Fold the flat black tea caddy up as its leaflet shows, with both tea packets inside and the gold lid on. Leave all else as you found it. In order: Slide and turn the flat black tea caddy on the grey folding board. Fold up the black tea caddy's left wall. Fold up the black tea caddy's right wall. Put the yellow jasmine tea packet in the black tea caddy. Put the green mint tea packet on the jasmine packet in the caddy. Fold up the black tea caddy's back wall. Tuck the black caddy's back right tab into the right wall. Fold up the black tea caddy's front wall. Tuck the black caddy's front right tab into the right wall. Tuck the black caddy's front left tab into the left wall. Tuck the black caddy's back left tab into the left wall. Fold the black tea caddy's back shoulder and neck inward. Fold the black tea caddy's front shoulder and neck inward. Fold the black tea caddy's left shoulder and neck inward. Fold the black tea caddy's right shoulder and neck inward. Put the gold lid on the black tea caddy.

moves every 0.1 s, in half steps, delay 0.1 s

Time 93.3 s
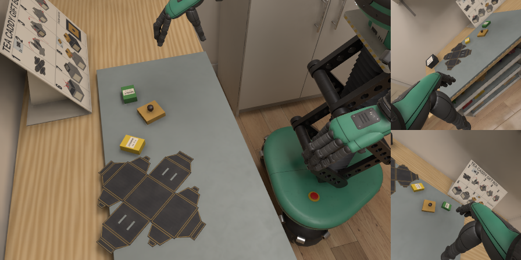C550 R491634441500600500401500489096t515488623i521606624m504606625r487607622l472604602e553600520 L573640350499600500599501512096t515512623i521394624m504394625r487393622l472396602e665641360

hold
L498500501
L492498506501502502500
L481496516504504503500
L468494527505508506500
L456490537508512507500e464508491
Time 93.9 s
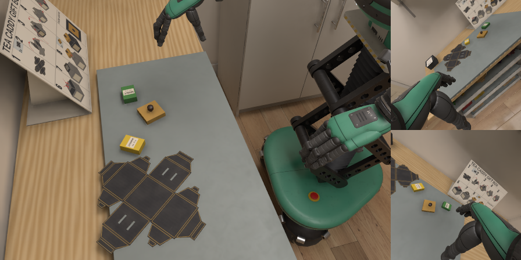C550 R491634441500600500401500489096t515488623i521606624m504606625r487607622l472604602e553600520 L570640352498600502599502510096t515512623i521394624m504394625r487393622l472396602e662641359

L444486550509514509500e452510488
L437482562510516511500e444506485
L430480572511518513500e439504481
L428476582511522513500
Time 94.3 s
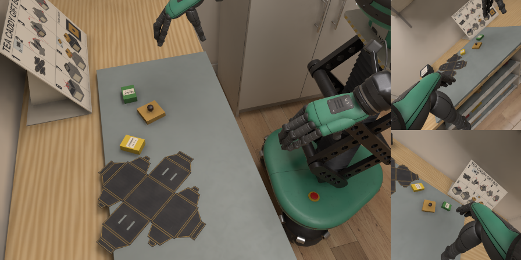C550 R491634441500600500401500489096t515488623i521606624m504606625r487607622l472604602e553600520 L558637363492599508600508500096t515512623i521394624m504394625r487393622l472396602e651642356

L430474590510524511500
L433472595509524509500
L438474597508524507500e422480478
L445476598505524506500e426472476
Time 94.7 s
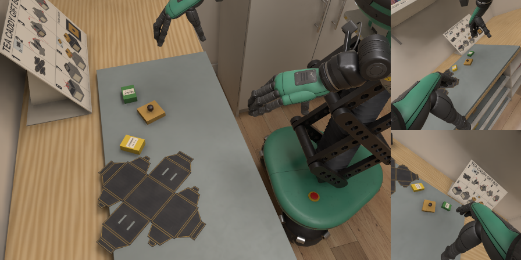C550 R491634441500600500401500489096t515488623i521606624m504606625r487607622l472604602e553600520 L544632382488598516598514484096t515512623i521394624m504394625r487393622l472396602e635639350

L453480594503522505500e428466475
L461486588499520503500e430460476
L466496577497516499500e437454475
L472502565495514498500e445448473
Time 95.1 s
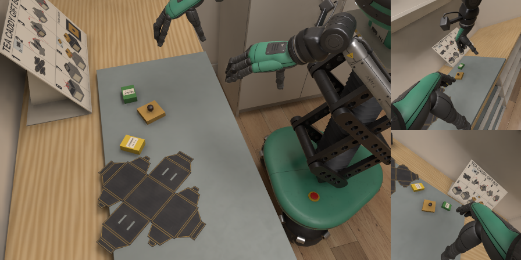C550 R491634441500600500401500489096t515488623i521606624m504606625r487607622l472604602e553600520 L535629401489598517594516469096t515512623i521394624m504394625r487393622l472396602e620631345

L476510552492510497500e452446474
L480516536492506497500e460444477
L482520522491502495500e469444477
L485522510491500495500e476444478
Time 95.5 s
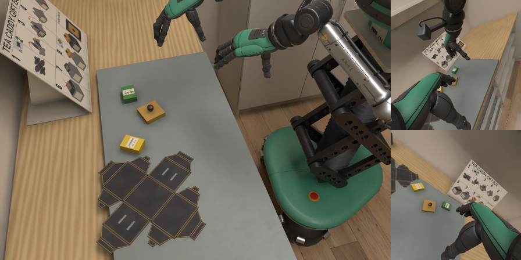C550 R491634441500600500401500489096t515488623i521606624m504606625r487607622l472604602e553600520 L530631410493599512592511462096t515512623i521394624m504394625r487393622l472396602e611620340

L486524498491496495500e481446480
L486524489491494495500e487452482
L487522482491494495500e491456486
L489518478494494496500e495462489
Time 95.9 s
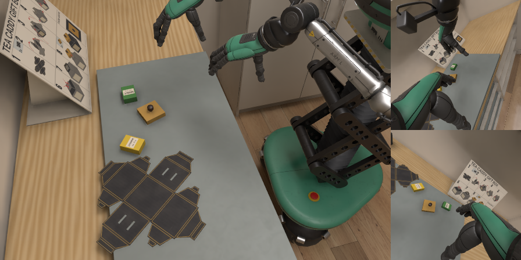C550 R491634441500600500401500489096t515488623i521606624m504606625r487607622l472604602e553600520 L527637409497600505593504464096t515512623i521394624m504394625r487393622l472396602e607610337

L492516479494492496500e499468489
L494514483495494498500e498476492
L495508485496494497500e499480494
L497506488e500488496
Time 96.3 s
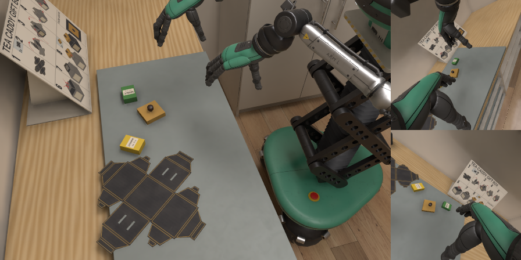C550 R491634441500600500401500489096t515488623i521606624m504606625r487607622l472604602e553600520 L525640405499600501595501468096t515512623i521394624m504394625r487393622l472396602e607604335

hold
hold
hold
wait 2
B500503501
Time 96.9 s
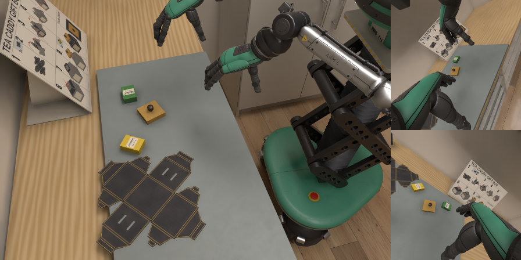C550 R491634441500600500401500489096t515488623i521606624m504606625r487607622l472604602e553600520 L525640404500600500595500469096t515512623i521394624m504394625r487393622l472396602e607604335

B500512504
B500524508
B500536513
R503498488 B501545516
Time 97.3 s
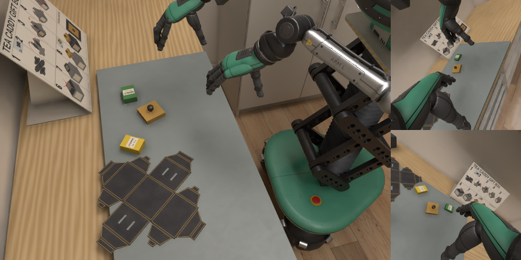C550 R492634431500600500401500487096t515488623i521606624m504606625r487607622l472604602e553600510 L527640394500600500596500471096t515512623i521394624m504394625r487393622l472396602e611604326

B501552519
B500556520
B500558521
B500556520
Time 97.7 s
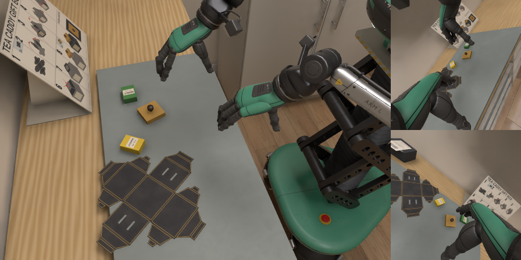C550 R496634399500600500402500481096t515488623i521606624m504606625r487607622l472604602e553600483 L533640365500600500597500476096t515512623i521394624m504394625r487393622l472396602e621604302

B500551518
B500544515
L500498504498500501500 B500534512
B500522508
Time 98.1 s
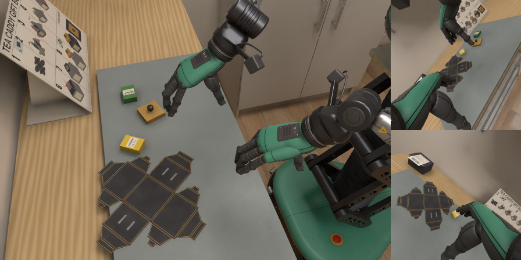C550 R502634374500600501403500477096t515488623i521606624m504606625r487607622l472604602e554600460 L540640341500600501598500481096t515512623i521394624m504394625r487393622l472396602e630604284

B500510504
hold
hold
hold
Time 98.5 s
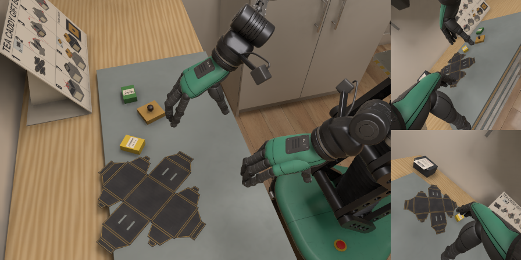C550 R502634372500600500403500476096t515488623i521606624m504606625r487607622l472604602e554600457 L541640339500600500598500481096t515512623i521394624m504394625r487393622l472396602e632604281

hold
hold
hold
hold
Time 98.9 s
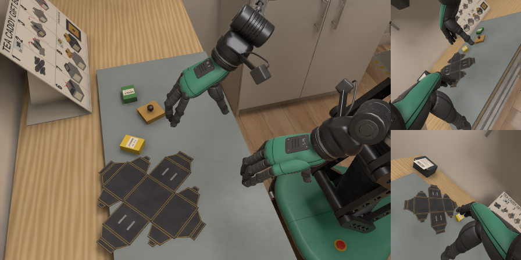C550 R502634371500600500403500476096t515488623i521606624m504606625r487607622l472604602e554600457 L541640338500600500598500482096t515512623i521394624m504394625r487393622l472396602e632604281

hold
hold
hold
hold
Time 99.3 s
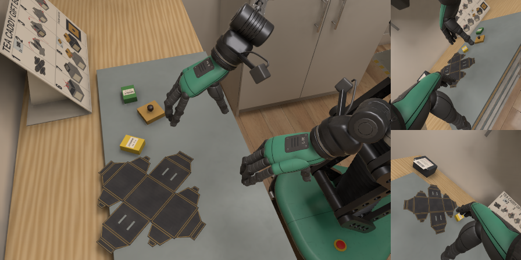C550 R502634372500600500403500476096t515488623i521606624m504606625r487607622l472604602e554600457 L541640339500600500598500481096t515512623i521394624m504394625r487393622l472396602e631604281

R500498500 L500498500
Re496508500 Le496510497
R500496500e491514500 L501496502e494516496
Re488522499 Le491524495
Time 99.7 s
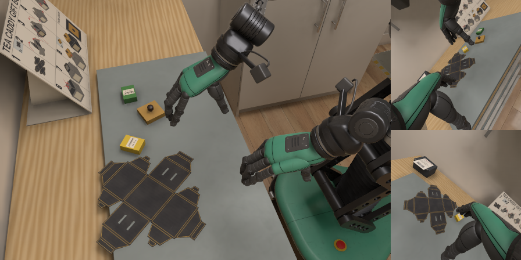C550 R503634372500600500403500476096t515488623i521606624m504606625r487607622l472604602e553602457 L541641339500600500598500481096t515512623i521394624m504394625r487393622l472396602e631605281

Re488520499 Le491522495
Re488524497 Le489528496
R501496502e486526498 Le487530495
Re483528497 Le484534494
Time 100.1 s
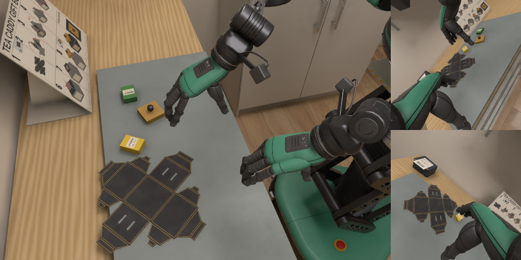C550 R502633371500600500403500476096t515488623i521606624m504606625r487607622l472604602e551606457 L541640339500600500598500481096t515512623i521394624m504394625r487393622l472396602e629611280

Re482530495 L500496500e481536494
Re481532494 Le479538494
Re483530493 Le478538495
Re483530493 Le478536495
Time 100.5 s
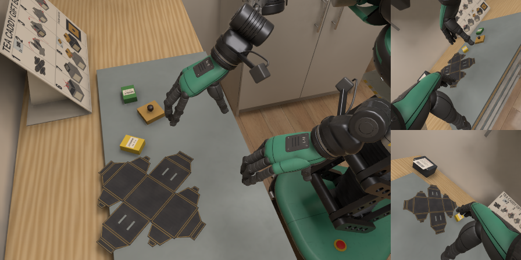C550 R502633372500600500403500476096t515488623i521606624m504606625r487607622l472604602e547613456 L541640339500600500598500482096t515512623i521394624m504394625r487393622l472396602e625618279

Re483528493 Le479534497
Re483526493 L500498500e479532497
R500500500e486522494 L498500501e479530497
Re488520493 Le483526497
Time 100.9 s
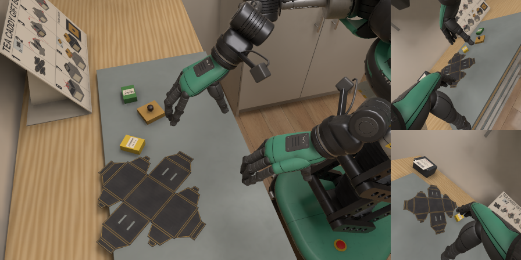C550 R502633372500600500403500476096t515488623i521606624m504606625r487607622l472604602e544618455 L541640339500600500598500481096t515512623i521394624m504394625r487393622l472396602e621625278

Re490516494 Le486520498
R502500499 L501500502
hold
hold
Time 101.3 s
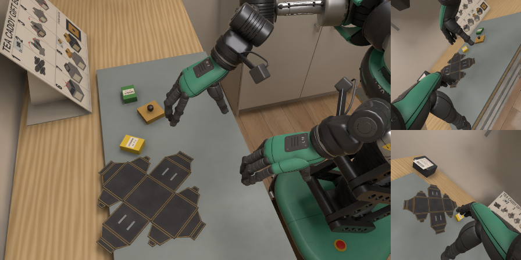C550 R502633371500600500403500476096t515488623i521606624m504606625r487607622l472604602e543620454 L541640339500600500598500482096t515512623i521394624m504394625r487393622l472396602e618627278

R501502502
hold
hold
hold
